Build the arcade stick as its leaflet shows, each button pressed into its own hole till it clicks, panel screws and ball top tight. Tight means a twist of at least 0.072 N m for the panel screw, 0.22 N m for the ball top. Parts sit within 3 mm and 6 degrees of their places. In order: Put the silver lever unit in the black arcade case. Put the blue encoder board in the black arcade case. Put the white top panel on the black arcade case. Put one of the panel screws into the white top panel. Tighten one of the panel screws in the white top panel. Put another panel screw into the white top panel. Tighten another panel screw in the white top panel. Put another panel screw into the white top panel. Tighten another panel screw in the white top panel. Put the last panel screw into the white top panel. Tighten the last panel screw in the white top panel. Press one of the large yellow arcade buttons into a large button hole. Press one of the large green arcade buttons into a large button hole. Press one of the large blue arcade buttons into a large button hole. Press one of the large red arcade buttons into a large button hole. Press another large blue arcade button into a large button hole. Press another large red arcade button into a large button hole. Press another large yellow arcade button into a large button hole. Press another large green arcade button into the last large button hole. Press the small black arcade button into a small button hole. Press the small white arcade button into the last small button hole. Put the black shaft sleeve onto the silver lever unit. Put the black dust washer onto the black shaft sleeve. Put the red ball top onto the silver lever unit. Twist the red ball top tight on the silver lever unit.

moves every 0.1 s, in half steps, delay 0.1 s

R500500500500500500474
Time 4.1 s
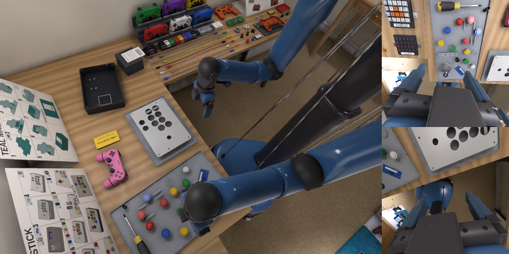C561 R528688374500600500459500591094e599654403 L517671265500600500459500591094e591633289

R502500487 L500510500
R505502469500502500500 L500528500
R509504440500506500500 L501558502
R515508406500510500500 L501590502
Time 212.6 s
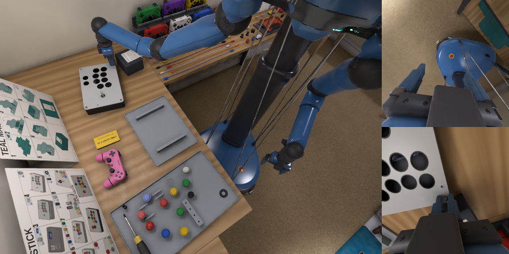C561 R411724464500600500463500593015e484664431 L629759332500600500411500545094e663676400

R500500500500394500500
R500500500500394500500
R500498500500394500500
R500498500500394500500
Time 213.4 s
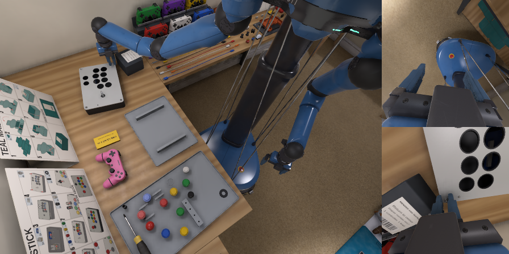C561 R411724465500600500410500457015e484663431 L629759332500600500411500545094e663676400

R502500499500442500500
R500498500500492500500
R500498500500548500500
R500498500500590500500
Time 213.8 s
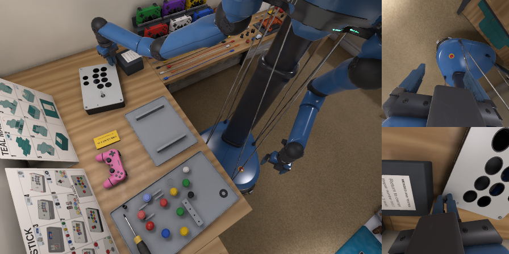C561 R412724464500600500436500423008e484664431 L629759332500600500411500545094e663676400

R500498500500606500500
R500498500500608500500
R500498500501608502500
R500498500501608502500
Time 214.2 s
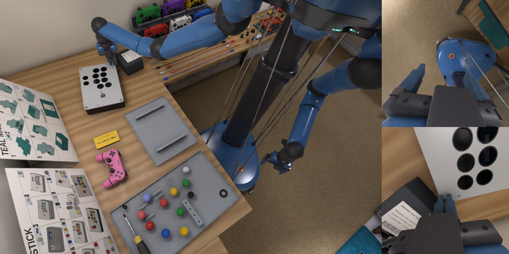C561 R411724464500600500401500487008e484663431 L629759332500600500411500545094e663676400

R500498500500608500500
R500498500500608500500
R500498500500608500500
R500498500500608500500
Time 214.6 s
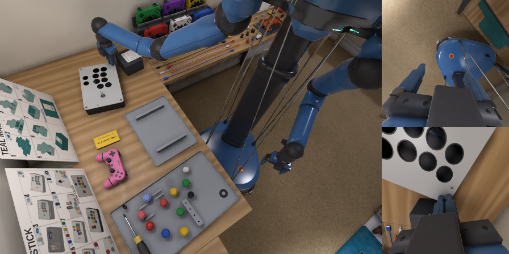C561 R411724464500600500423500564008e484664431 L629759332500600500411500545094e663676400

R502498499500608500500
R502498499500606500500
R502498499500608500500
R502498499500608500500
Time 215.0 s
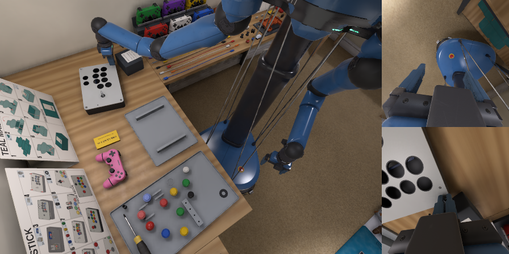C561 R411724465500600501495499600008e484664431 L629759332500600500411500545094e663676400

R502498499500608500500
R502498499500608500500
R502498499498608501500
R502498499498608501500
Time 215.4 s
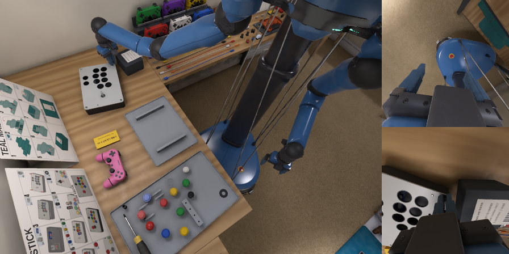C561 R411724465501600501570499571008e484663431 L629759332500600500411500545094e663676400

R502498499500608500500
R500498497500608500500
R500498497500608500500
R500498497500608500500
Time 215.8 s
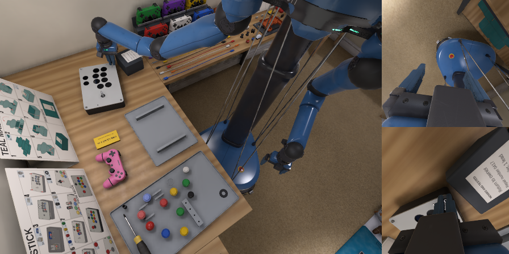C561 R411724465500600500600500496008e484663431 L629759332500600500411500545094e663676400

R500498497500608500500
R500498497500606500500
R500498497500606500500
R499498498500608500500
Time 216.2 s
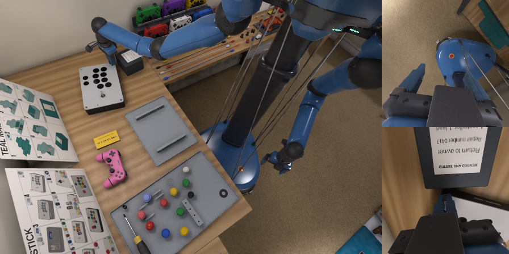C561 R412724465501600500566500424008e484663431 L629759332500600500411500545094e663676400

R499498498501608502500
R499498498501602502510
R499498498500566500507
R499498498498528501500
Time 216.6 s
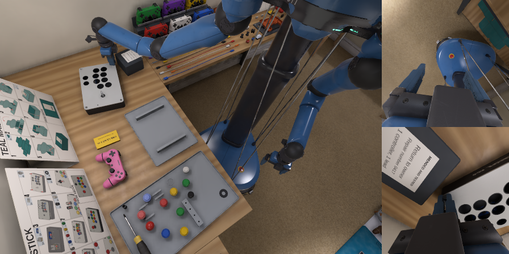C561 R412724465500600500491500400008e484663431 L629759332500600500411500545094e663676400

hold
R500498500500502500500
hold
hold
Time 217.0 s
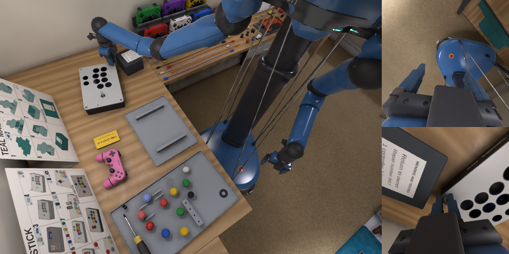C561 R411724464500600499478499402015e484663431 L629759332500600500411500545094e663676400

hold
hold
R502500499500452500500
R502500499500406500500
R500500500500392500500
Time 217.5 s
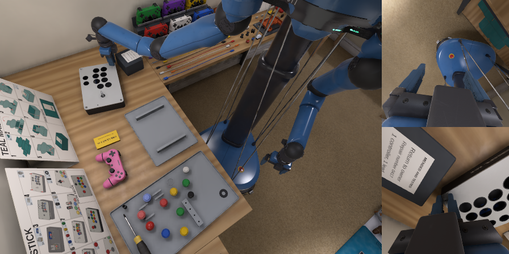C561 R411724464500600500503500400015e484663431 L629759332500600500411500545094e663676400

R500500500500392500500
R500498500500392500500
R500498500500390500500
R500500500500390500500
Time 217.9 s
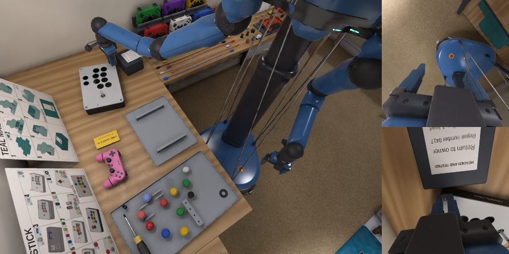C561 R411724464500600500576500434015e484663431 L629759332500600500411500545094e663676400

R500500500500392500500
R500500500500390500500
R501500502500390500500
R501500502500390500500
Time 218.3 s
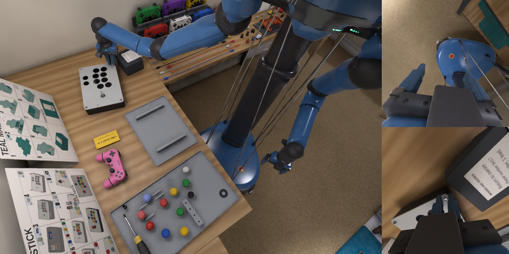C561 R411724464500600500599500513015e484663431 L629759332500600500411500545094e663676400

R500498500500392500500
R500498500499392498500
R500500500499390498500
R500500500500390500500
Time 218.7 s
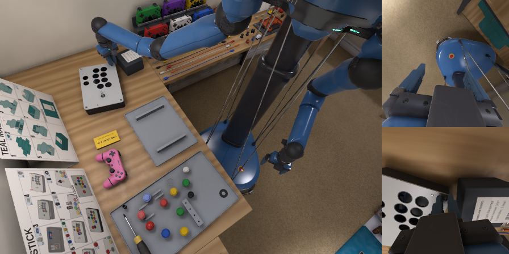C561 R411724465500600500558500582015e484663431 L629759332500600500411500545094e663676400

R500500500500390500500
R500498500500390500500
R500498500500392500500
R502500499500392500500
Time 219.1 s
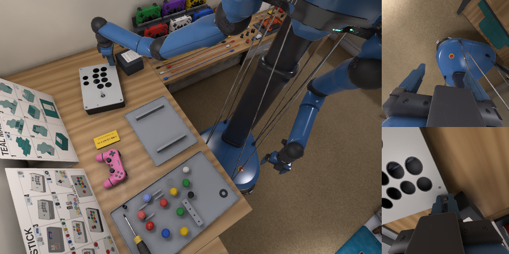C561 R411724465500600500477500597015e484663431 L629759332500600500411500545094e663676400

R500500500500390500500
R500500500500390500500
R500498500500392500500
R500498500500392500500
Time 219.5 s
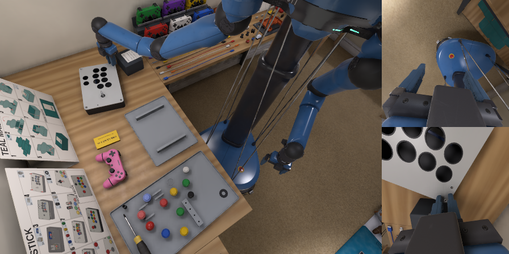C561 R411724464500600500413500549015e484663431 L629759332500600500411500545094e663676400

R500500500500390500500
R500500500500390500500
R500500500500392500500
R500498500500390500500
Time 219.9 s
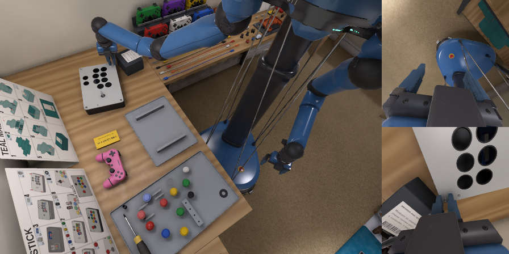C561 R411724465500600500405500468015e484663431 L629759332500600500411500545094e663676400

R500498500500398500485
R500500500500440500500
R500500500500494500500
R500500500498548501500
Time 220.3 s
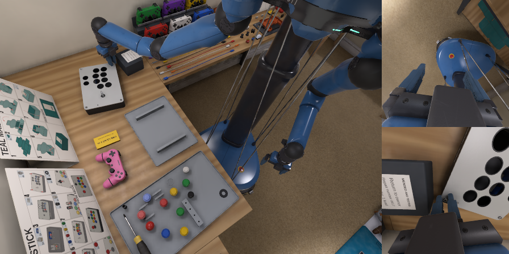C561 R411724464500600500437500422012e484663431 L629759332500600500411500545094e663676400

R500498500498588501500
R500498500500606500500
R500498500502608499500
R500498500500608500500
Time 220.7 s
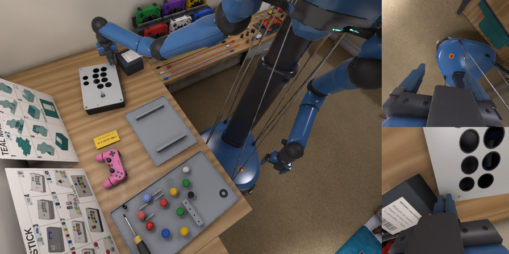C561 R411724465500600500403500477008e484664431 L629759332500600500411500545094e663676400

R500498500500608500500
R500498500500608500500
R500498500500608500500
R500498500500608500500
